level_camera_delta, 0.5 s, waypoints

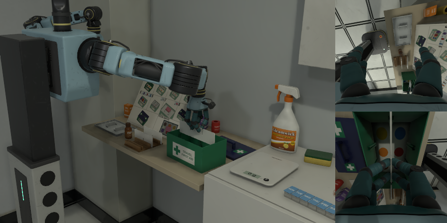R 118 526 1418, -1 100 -1, -77 -1 -64, 0, tips 19 -6 130, 19 6 131, -19 6 130, -19 -6 130. L -337 317 1742, 0 100 0, 84 0 55, 112, tips 19 66 131, 19 -66 131, -19 -66 131, -19 66 131. Base. Camera 669, 0 31 95, 100 0 0

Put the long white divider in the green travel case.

R499537500500500500500t500527481i500460465m500462467r500538467 L500500500 B500500500
